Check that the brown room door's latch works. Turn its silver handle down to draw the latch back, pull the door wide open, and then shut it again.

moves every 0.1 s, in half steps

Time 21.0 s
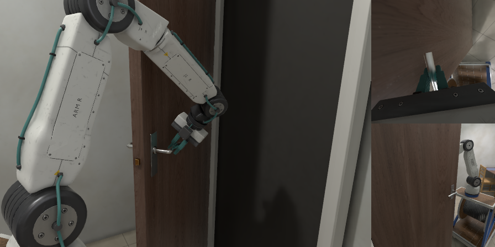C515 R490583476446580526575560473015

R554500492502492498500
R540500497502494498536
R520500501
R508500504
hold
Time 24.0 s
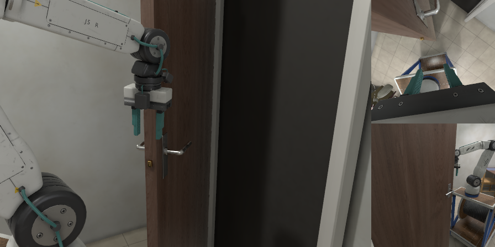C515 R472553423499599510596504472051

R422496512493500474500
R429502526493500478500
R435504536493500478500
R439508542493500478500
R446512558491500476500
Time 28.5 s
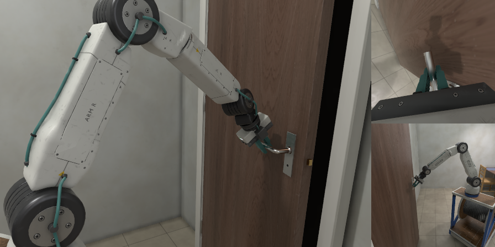C515 R575582481554577533572437528016

R587504541502484498500
R571504538500486498500
R551504532500490498500
R537504529500492498500
R527504525500494500500
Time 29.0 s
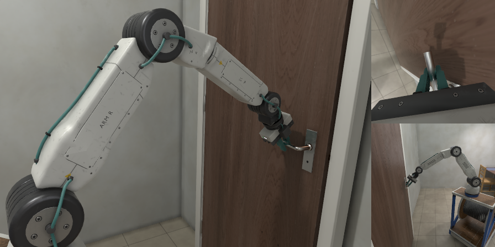C515 R591582487551577539569437536016

R521504525500494500500
R525504527502494498500
R527504529502494498500
R519504525
R509502520
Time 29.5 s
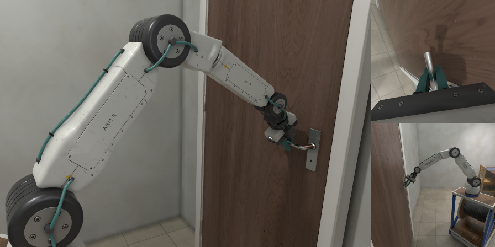C515 R595582489549577540568437538016

R500502516500500498500
R490502510500502498500
hold
R490502510
R492502510
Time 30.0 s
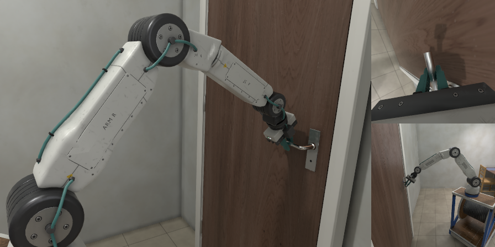C515 R594582489551577540567436537016

hold
R492502508
R490502502
R488502496
R488502494
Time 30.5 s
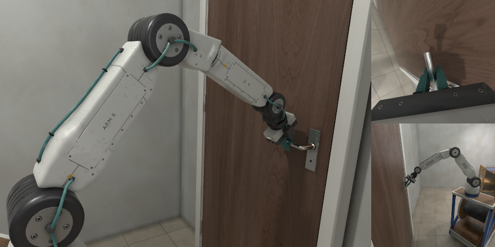C515 R594582489551576540567436537016

R486502496500500502500
R486502496
hold
R486502496500500502536
hold
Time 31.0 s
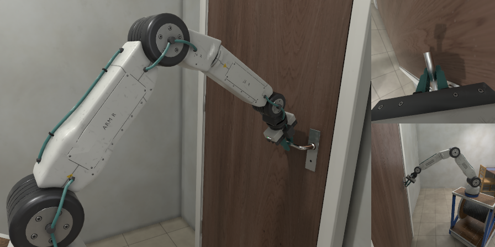C515 R594582489551576540567436537016

hold
hold
R488502494
hold
R498496498
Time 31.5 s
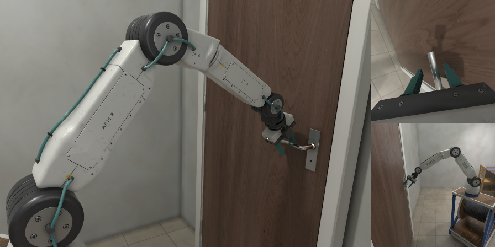C515 R593583488550577540568437537052

R488480490
R477462479
R467446465
R461438455500500500528
R458434447
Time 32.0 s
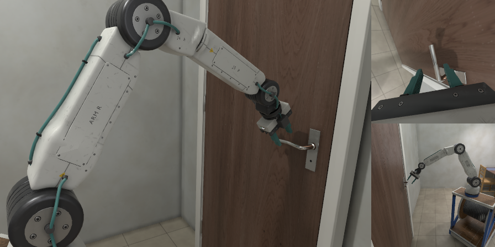C515 R585570479550577540568436537052

R460438445
R462440441
R464444439
R470454447
R479468459
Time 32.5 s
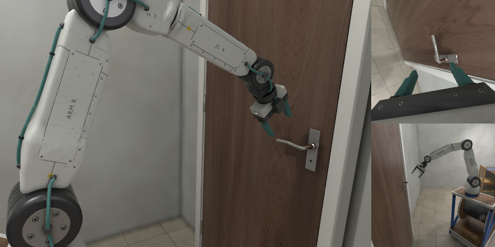C515 R575555464550577540568436537080

R489484476
hold
R500500500
hold
hold
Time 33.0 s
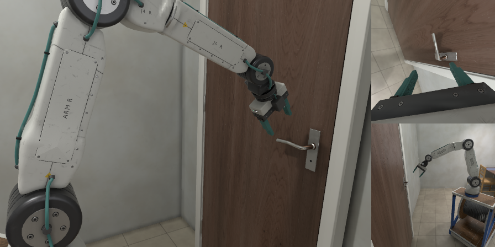C515 R574554462550577540568436537080

hold
R500500502
hold
hold
hold
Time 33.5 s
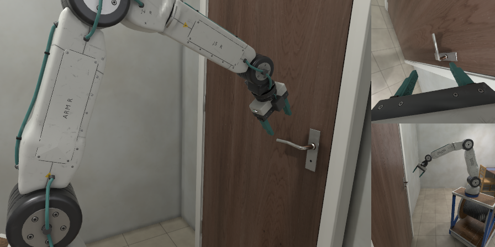C515 R574554462550577540568436537080

hold
hold
hold
hold
hold
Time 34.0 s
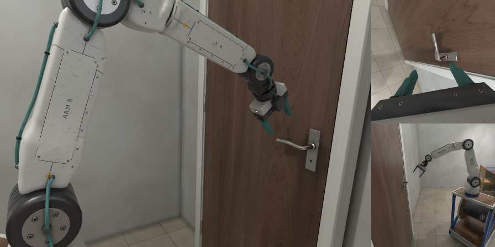C515 R574554462550577540568436537080

hold
hold
hold
hold
hold
